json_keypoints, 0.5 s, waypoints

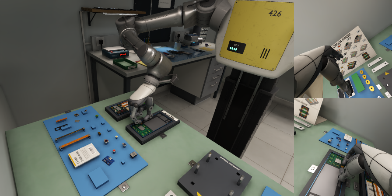R 507 -157 828, 1 18 -98, 100 -8 -1, 3, tips 17 36 122, 18 65 124, 7 46 80, -11 43 71. L 589 306 1112, 0 0 -100, -100 0 0, 104, tips 9 10 133, 25 -112 135, 7 -113 135, -11 -113 131. Base. Camera 849 219 1229, -60 -63 -50, -75 65 7
{"right": {"points": [505.7, -179.0, 946.1, 494.8, -156.0, 828.3, 518.2, -157.8, 828.1], "thumb": [17.3, 36.3, 122.3], "index": [18.5, 65.4, 123.9], "middle": [7.0, 46.5, 79.6], "ring": [-10.7, 43.2, 71.0]}, "left": {"points": [589.3, 305.9, 1231.7, 527.2, 305.9, 1111.8, 650.9, 305.9, 1111.5], "thumb": [8.8, 9.9, 133.1], "index": [24.9, -112.5, 134.9], "middle": [6.5, -112.6, 135.3], "ring": [-11.4, -113.2, 131.3]}, "base": [0.0, 0.0, 0.000]}

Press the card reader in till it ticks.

{"right": {"points": [512.5, -178.6, 941.5, 485.6, -158.0, 825.7, 509.2, -159.2, 822.5], "thumb": [17.0, 36.2, 122.2], "index": [18.4, 65.1, 123.8], "middle": [7.0, 46.6, 79.9], "ring": [-10.7, 43.2, 71.1]}, "left": {"points": [589.5, 305.9, 1231.6, 527.4, 305.8, 1111.7, 651.1, 305.8, 1111.4]}, "base": [0.0, -0.1, 0.000]}
